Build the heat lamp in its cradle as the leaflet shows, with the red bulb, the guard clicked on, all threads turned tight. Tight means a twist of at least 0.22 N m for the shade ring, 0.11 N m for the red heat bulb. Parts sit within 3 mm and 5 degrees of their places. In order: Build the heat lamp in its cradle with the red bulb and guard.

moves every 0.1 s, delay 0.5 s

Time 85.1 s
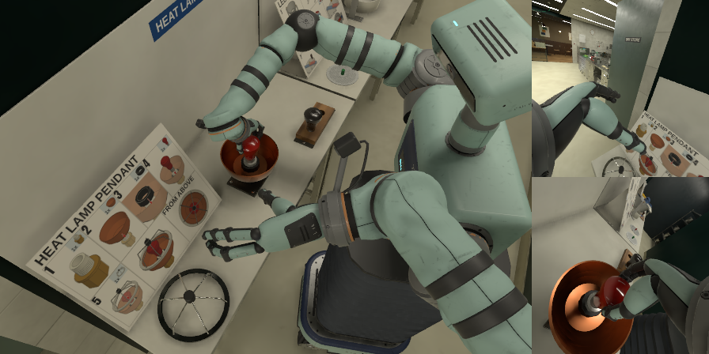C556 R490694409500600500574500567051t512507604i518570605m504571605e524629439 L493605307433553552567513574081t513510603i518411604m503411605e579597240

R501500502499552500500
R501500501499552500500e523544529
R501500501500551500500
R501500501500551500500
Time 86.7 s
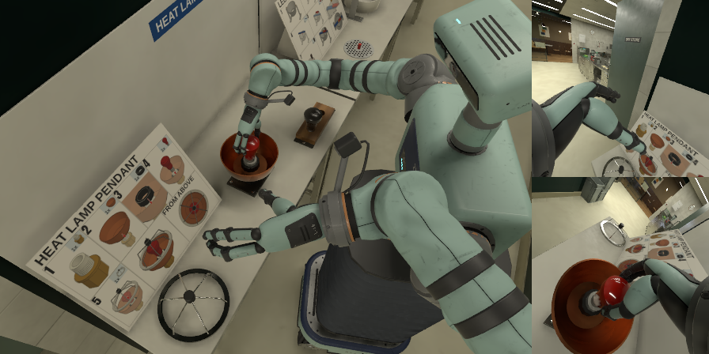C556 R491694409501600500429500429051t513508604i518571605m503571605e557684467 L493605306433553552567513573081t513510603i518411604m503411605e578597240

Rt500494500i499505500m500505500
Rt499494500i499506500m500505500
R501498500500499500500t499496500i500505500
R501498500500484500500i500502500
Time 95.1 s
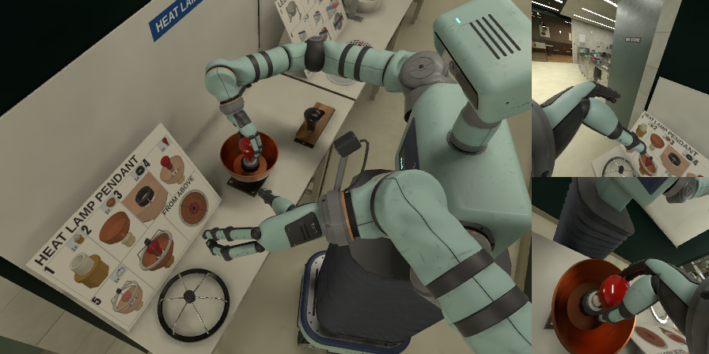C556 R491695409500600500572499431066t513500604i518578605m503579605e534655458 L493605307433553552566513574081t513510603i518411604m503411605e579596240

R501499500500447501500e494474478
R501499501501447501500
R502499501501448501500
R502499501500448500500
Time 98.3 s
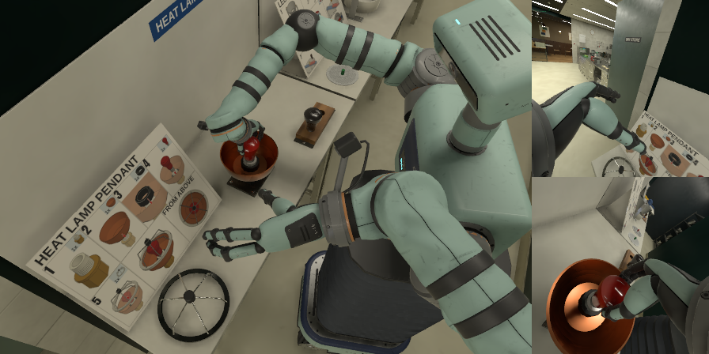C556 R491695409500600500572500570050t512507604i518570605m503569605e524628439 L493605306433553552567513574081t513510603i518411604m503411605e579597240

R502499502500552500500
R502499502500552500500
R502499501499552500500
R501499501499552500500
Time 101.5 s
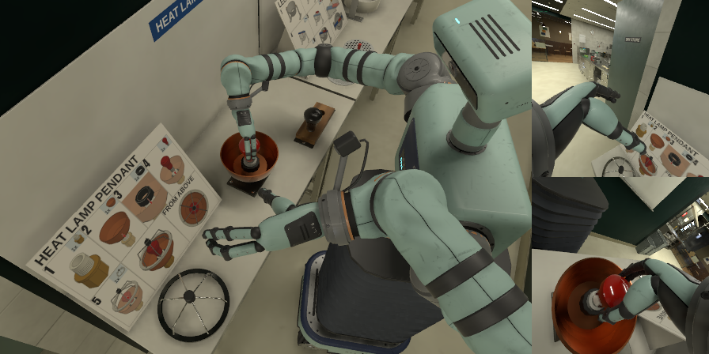C556 R491696409500600500537500407066t513500604i518579606m503579605e541664464 L493605307433553552566513574081t513510603i518411604m503411605e579597240

R501499500501449500500
R501499500501448500500
R501498500501448501500
R501499501500447501500
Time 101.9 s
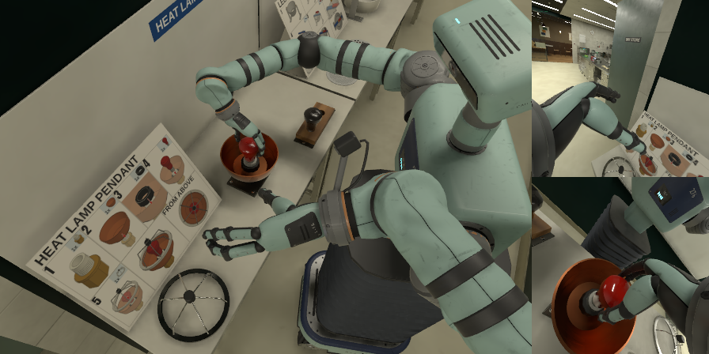C556 R491696409500600499592499460066t513500604i518579606m503579605e529648453 L493605307433553552566513574081t513510603i518411604m503411605e579597240

R502499501500447500500e499480489
R502499501500448500500
R501499501500449501500
R501499501500449501500
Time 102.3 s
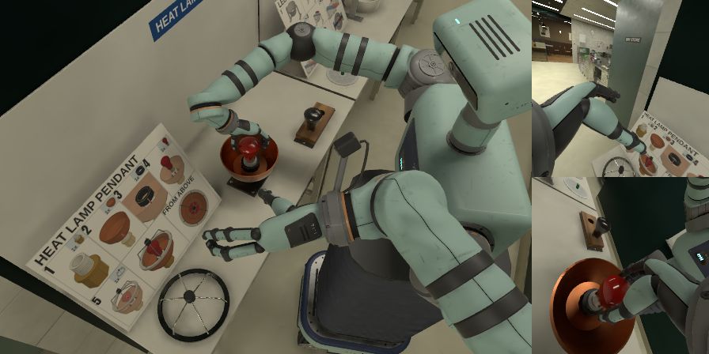C556 R490695409500600500593500536066t513500604i518579606m503579605e524633441 L493605306433553552566513574081t513510603i518411604m503411605e579597240

R501498500500449500500
R501498500500449500500e510487517
R502499501500449500500
R501499501499449500500t500505500i500496500m500495500
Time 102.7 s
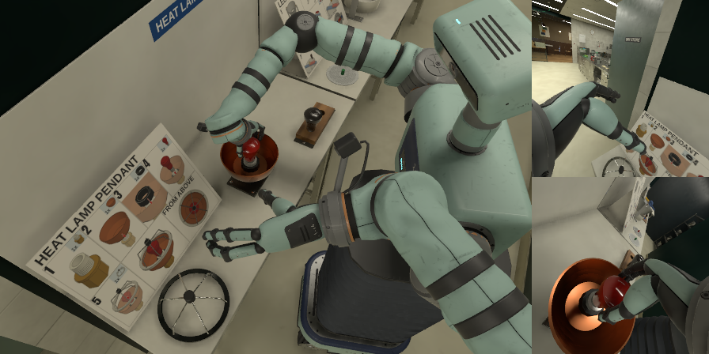C556 R490696409500600500539500592066t513500604i518579606m503579605e525624439 L493605306433553552567513573081t513510603i518411604m503411605e579597240

R501499501499449500500
R502498501499457501500t500505500i500496500m500495500
R502498501499477500500t499505500i500496500m500495500
Rt499500500i500496500m500495500
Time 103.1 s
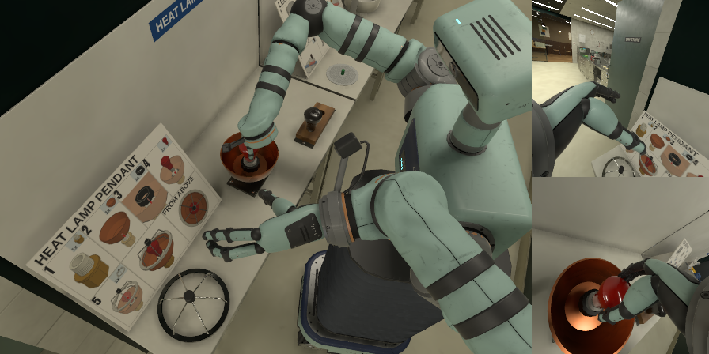C556 R490696409501600501462500593066t513500604i518579606m503579605e529618445 L493605306433553552567513573081t513510603i518411604m503411605e579597240

Ri500496500m500495500
Ri500495500m500495500
Rt500501500i499500500m501500500
R501499501500509501500t501508500i500498500m501499500
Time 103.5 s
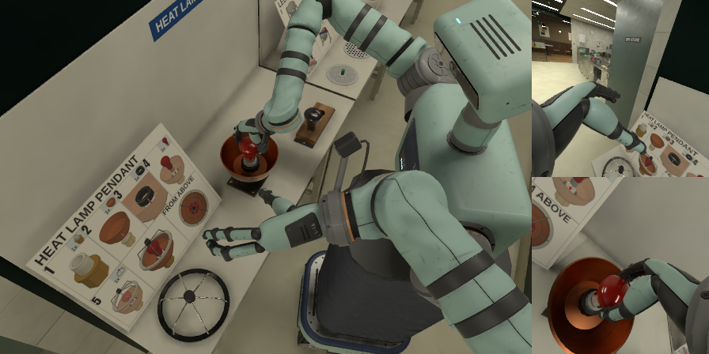C556 R491695409500600500417500555056t513505604i518574605m503573605e536615456 L493605307433553552567513573081t513510603i518411604m503411605e579597240

R501499501500529501500t501515500i500494500m500498500
R501499501500545500500t501519499i500490499m500495499
R500499500501552500500m500494499e481511471
R500500501501553500500t501518499i499489499m500493499
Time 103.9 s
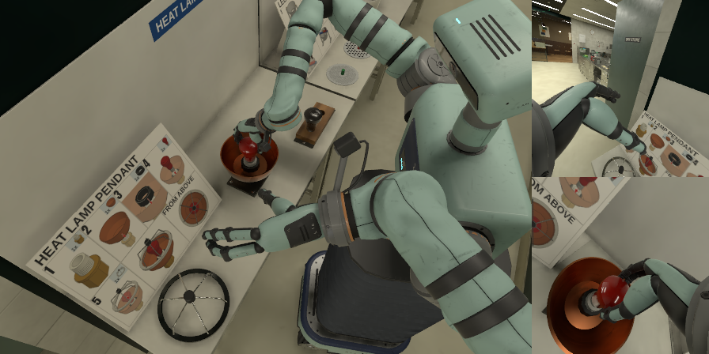C556 R490695409501600500417501555054t512503604i518570605m503569605e536616456 L493605307433553552567513573081t513510603i518411604m503411605e579597240

R501500502500553500500t502518498
R502499502500553500500t503518498
R502499502501553500500
R502499501501553500500
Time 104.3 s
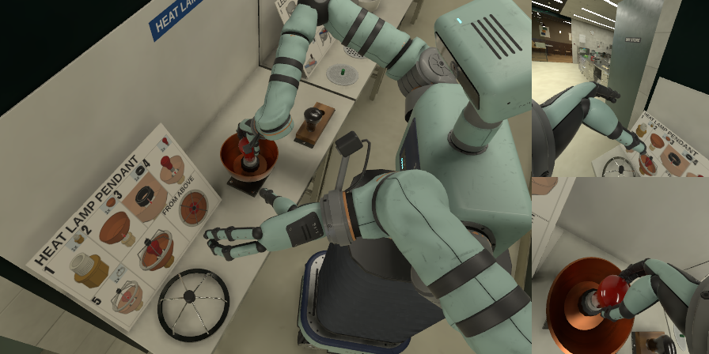C556 R490696409500600500461500592051t512506605i518570605m503569605e530618446 L493605306433553552566513574081t513510603i518411604m503411605e579596240

R502499501500553500500
R502500501500553500500e498524506
R501500502500552500500
R502499502500553500500
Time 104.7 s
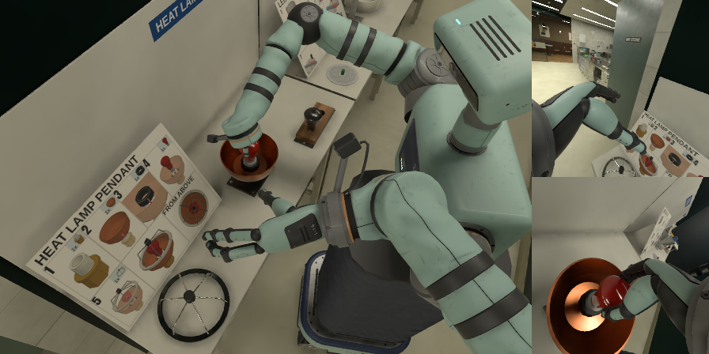C556 R491696409500600500539500592051t512506604i518570605m503569605e525624439 L493605306433553552567513574081t513510603i518411604m503411605e579597240

R502499502500553500500e509534525
R502500502500553500500
R502500502500553500500
R502500501500553500500
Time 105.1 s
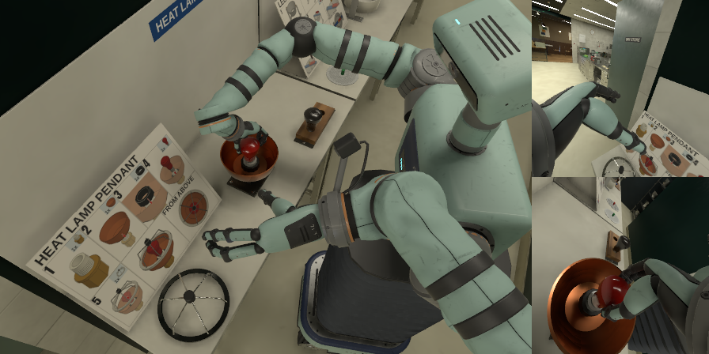C556 R491696409500600500593500537051t512506604i518570605m503569605e524633441 L493605306433553552567513574081t513510603i518411604m503411605e579597240

R501500501499553500500
R501499502499554500500
R502499502500554500500e532542522
R502500501500553500500
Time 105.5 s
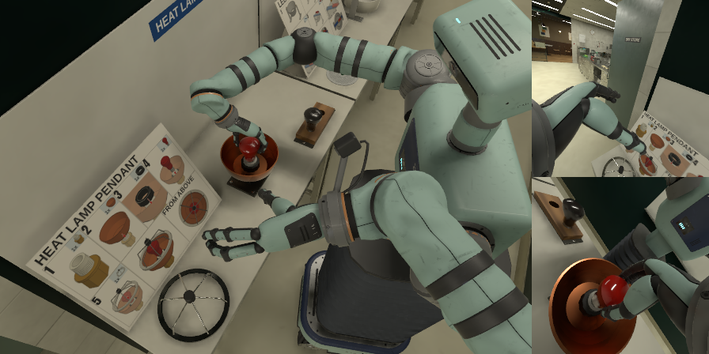C556 R491696409500600501592500460051t512506604i518570605m503569605e530648453 L493605307433553552567513573081t513510603i518411604m503411605e579597240

R501500501499553500500
R501499501499545500500t506518499
R501499502499525501500
R500499502500509501500t513517499m499491498
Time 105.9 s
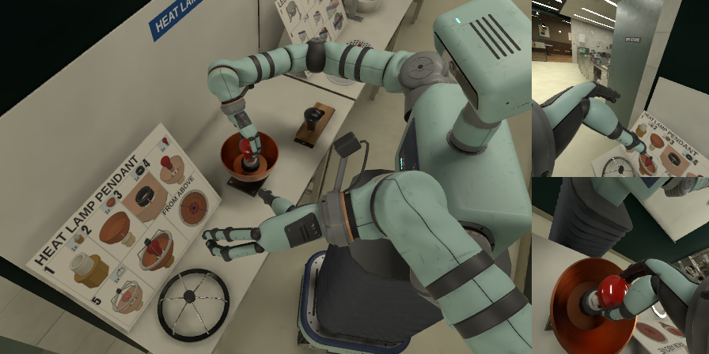C556 R491696409500600501535501406051t511506604i518570605m503569605e542665464 L493605307433553552567513573081t513510603i518411604m503411605e579597240

hold
hold
R498499502500500500500t506510500i498494500m500494499
R499499502500499501500t500502500i500499500m500499500
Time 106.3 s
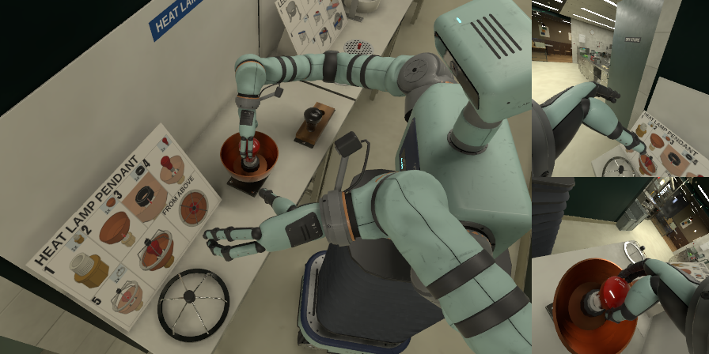C556 R492696409500600500477500403050t508508604i520569605m504572606e552676468 L494605307433553552567513573081t513510603i518411604m503411605e579596240

Rt498499500i500501500m500501500
R499499502500501500500t498499500i500501500m500502500
Rt499498500i499502500m500502500
Rt499498500i499502500m500502500
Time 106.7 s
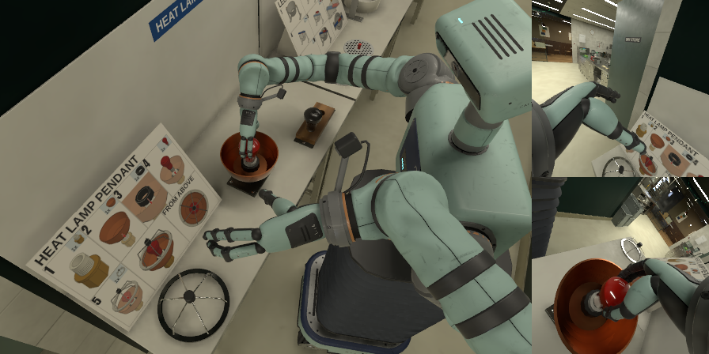C556 R491696409501600500477500403051t511507604i520569606m504571605e552676468 L493605306433553552567513573081t513510603i518411604m503411605e578596240

Rt501494500i499507500m500506500
Rt502495500i498507500m500505500
Rt503496500m500503500
R502491500500500501500i498501500 L499505499500501500500t500495501i500505501m500505500
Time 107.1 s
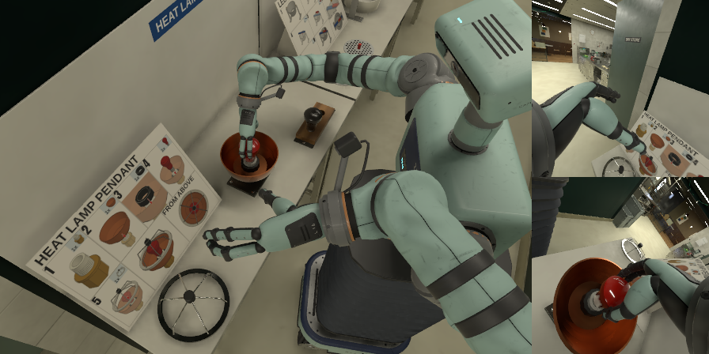C556 R491696409501600500477500403055t509505604i521572606m504574606e552676468 L493605307433553552567513573081t513510603i518411604m503411605e578596240

R502477500501500502500i499499500 L494517498500503499500t500490501i500510501m500511500
R505468507502500505500t501500500 L489529497499504497500t500489501i500512501m500512500
R513467520505500511500 L485539495498506496500t500488500i500512500m500512500
R521473533507500516500e530491527 L484544495499507496500t500489500i500511500m500512500
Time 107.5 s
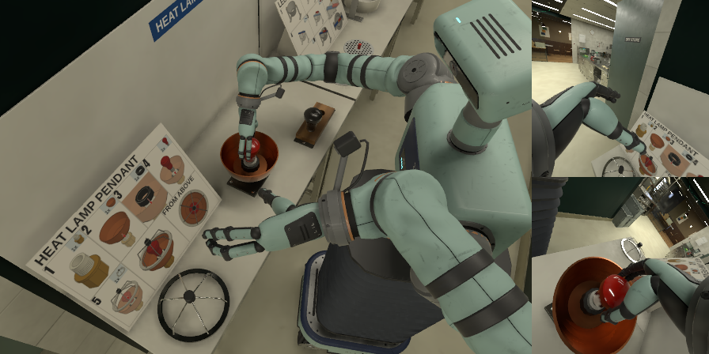C556 R491696409501600500477500403066t511500604i519580606m504579606e552676468 L493605307433553552567513573081t513510603i518411604m503411605e579596240

R526482540507499517500 L485546497499507497500t500495500i500501500m500504500e484519491
R528488544508499517500 L485546497498506497500t500489500i500506500m500504500e489512495
R528489546508500517500 L485545496498506496500t500499500i500501500e485518494
R527490545508500517500 L483546495498507496500t500496500i500504500m500505500e480529491
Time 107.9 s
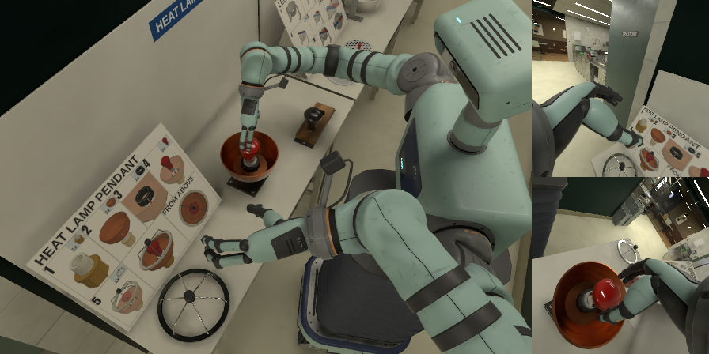C556 R493685413491600504476502403066t512500605i518579606m504579606e554670473 L488618306438556555572511569062t513499605i518424606m503423605e572603236

R526491544508500517500 L482546494498507496500t500494499i500504499m500503499e478538489
R524491541508500515500 L483547493497506496500t501478496i500514498m500507499
R521492534507500513500 L483547494497506497500t500499500i500502500m500501500
R515495525505500509500 L483546495498506497500t500506501i500497501
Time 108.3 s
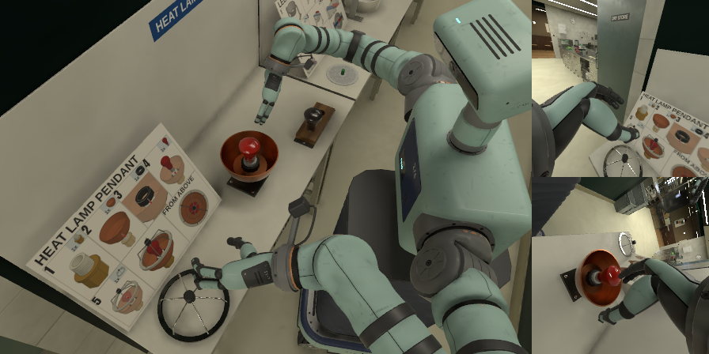C556 R504678432465592515476506403066t512500605i518579606m504579606e575668485 L481639305448560560579508560046t513489605i518431606m503430605e565611232

R508498513503501504500 L483546495498507497500i500494501
R502499504 L482546495497507497500
L482546496497506497500t500502500
L484545498497506497500
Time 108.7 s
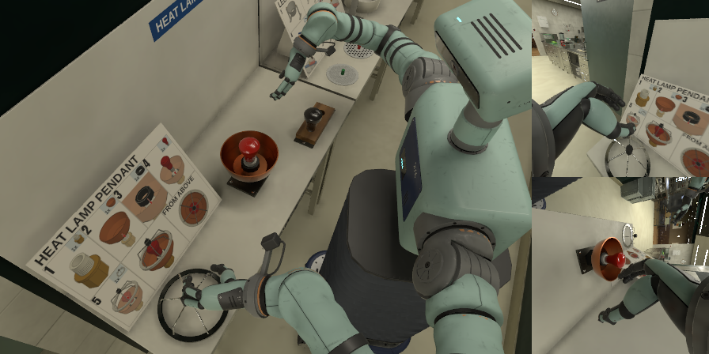C556 R513674450444579524474510404066t512500605i518579606m504579606e599669488 L473660303458565563586506551027t513477603i518440605m503435605e557629228

L486545500497506497500
L489541502498506497500
L494534505498505498500
L498523506498503499500
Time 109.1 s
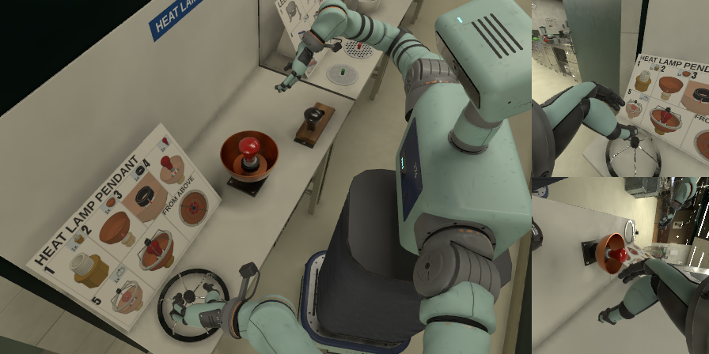C556 R515674453442577526473512405066t512500605i518579606m504579606e603670488 L465681301468569564591503542041t513488605i518434606m503434605e551645228

L500509503
L500500501
L501498500
hold
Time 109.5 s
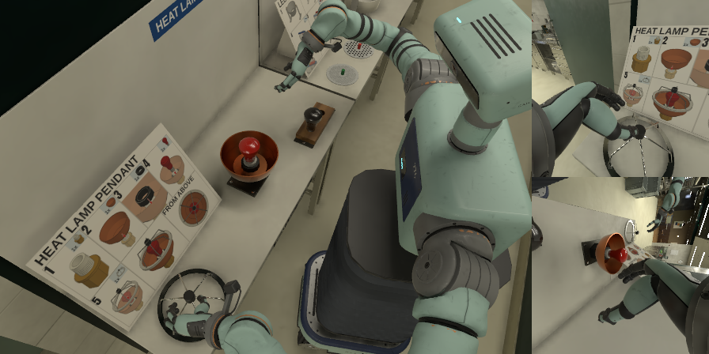C556 R515674453442577526473512405066t512500605i518579606m504579606e603670488 L460700302477573565594501533041t513488605i518434606m503434605e546657232

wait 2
R501499499 L501497499
R500499498
hold
L501498500
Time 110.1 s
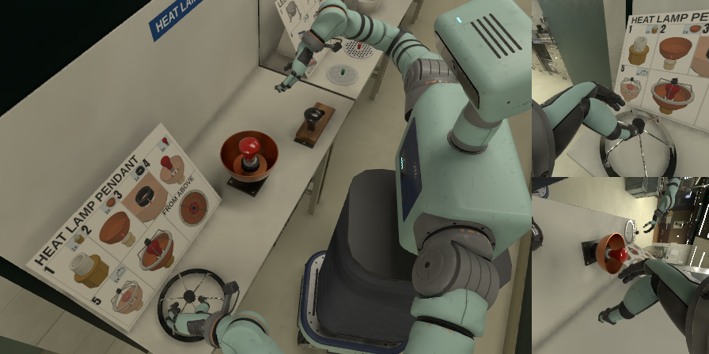C556 R515674453442577526473512405066t512500605i518579606m504579606e603670488 L460703303478574564595500532041t513488605i518434606m503434605e546659232

hold
L501499501t500498500i500502500m500502500
L499507506t500496500i500503500m500501500
L497517512500499500500t500498500i500502500m500501500
L497520513m500501500
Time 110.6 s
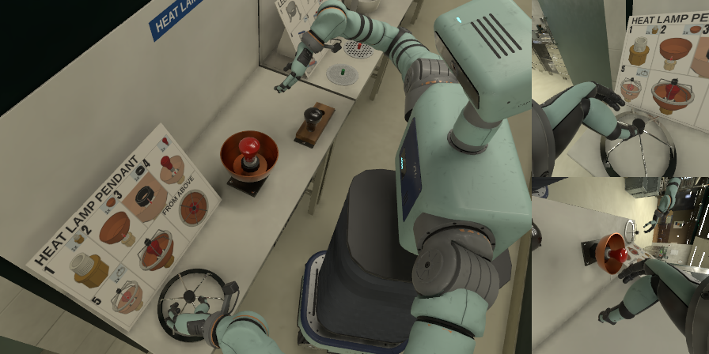C556 R514674453442577526473512405066t512500605i518579606m504579606e603670488 L460702303478574564595500532041t513488605i518434606m503434605e546659232

L497519511500499500500t500498500i500503500m500502500
L498516509t500495500i500506500m500505500
R502498500 L499511506i500506500
L500504503t500495500i500506500m500505500
L501500501t500495500i500506500m500505500
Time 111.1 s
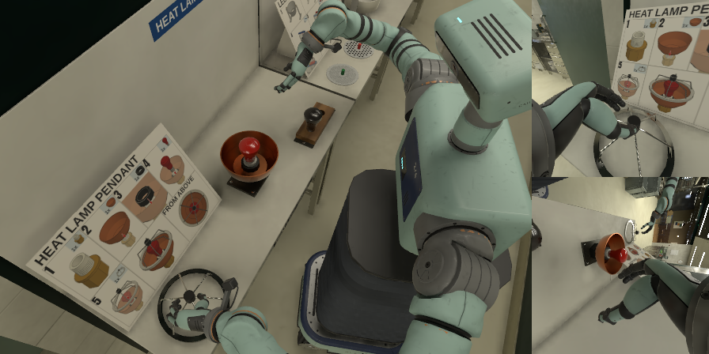C556 R514674453442577526473512405066t512500605i518579606m504579606e603670488 L459709307478574564594500533037t513485605i518436606m503435605e543666235

Lt500495500m500505500
Lt500495499i500500499m500505500
Lt500500499i500500499m500505500
Lt500494498i500507498m500501499
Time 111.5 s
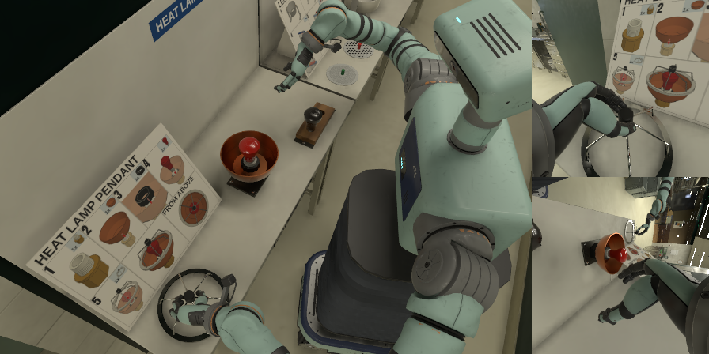C556 R515674453442577526473512405066t512500605i518579606m504579606e603670488 L458714310477574564594500533027t513481605i518442606m504440605e542671238

Lt500488497i500511498m500502499
Lt501486497
Lm500503499
hold
Li499510497
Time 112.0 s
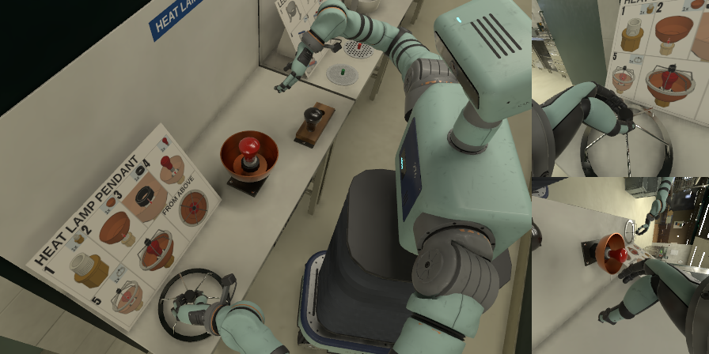C556 R515674453442577526473512405066t512500605i518579606m504579606e603670488 L458714310477574564594500533023t513479605i518444605m503445606e542671238

Lt501487497
hold
L501494499t501486496
L501490499i499511497
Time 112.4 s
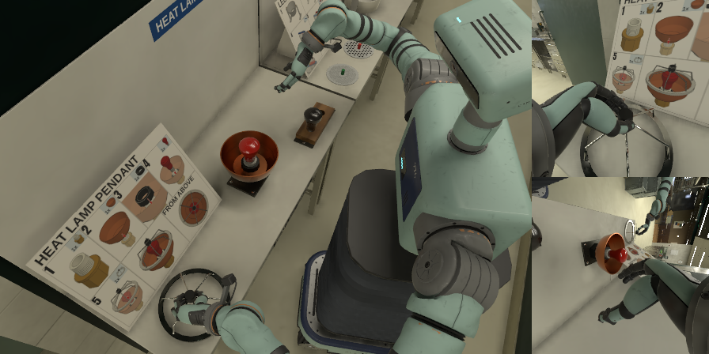C556 R515674453442577526473512405066t512500605i518579606m504579606e603670488 L458714310477574564594500533020t513478604i518445606m503444605e542671238

L501485500t502485496m500504499
L501480500
L501478500t503484495i499512496m500505498
L501478500t503483495
L501486500
L501494500
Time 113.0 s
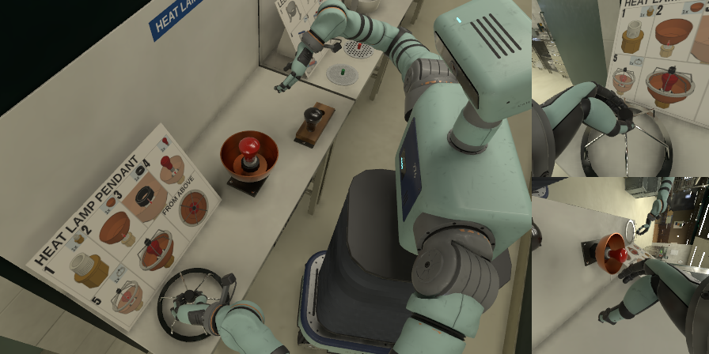C556 R514674453442577526473512405066t512500605i518579606m504579606e603670488 L458712310477574564594500533020t512477604i518446606m503444605e542669238

hold
hold
L505490514500504500500
L510482529500509500500
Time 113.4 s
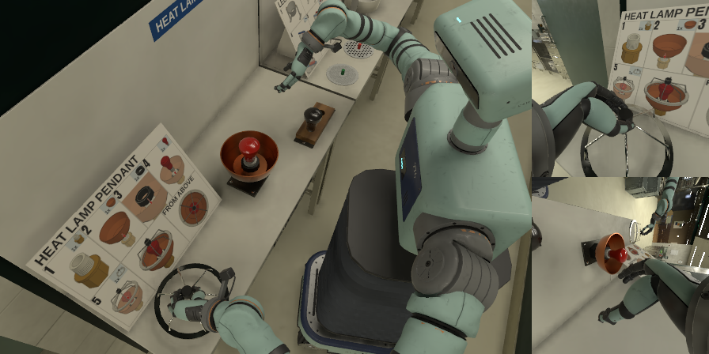C556 R515674453442577526473512405066t512500605i518579606m504579606e603670488 L458703310477574564594500533020t513477604i518446606m503445605e541664236

L513478537500511500500
L513475541500512500500
L513474542500512500500
L514473542500513500500
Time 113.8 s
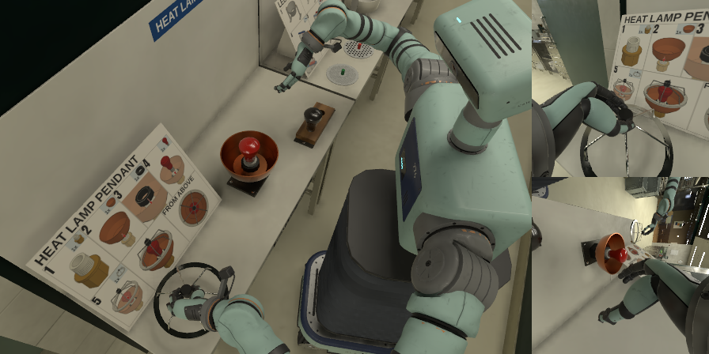C556 R514674453442577526473512405066t512500605i518579606m504579606e603670488 L458703311478574564595500533020t513477604i518446606m503445605e540663237

L514474542500513500500
L514474542501513500500
L514474542501512500500
L514474542500512500500
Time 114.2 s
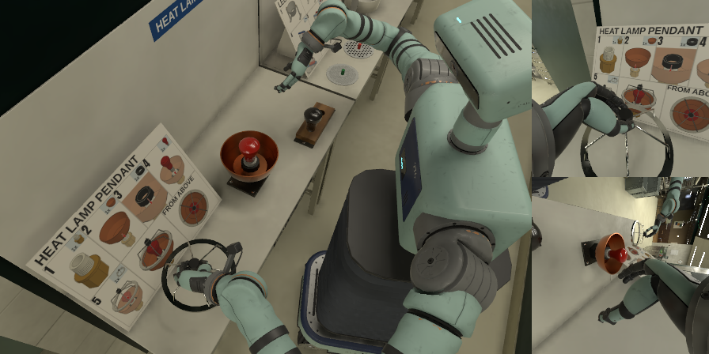C556 R515674453442577526473512405066t512500605i518579606m504579606e603670488 L463693328489574566599500517019t513477604i518446606m503445605e532661241

L514474542500513500500
L514474542500513500500
L514476542500512500500
L515479543501512500500
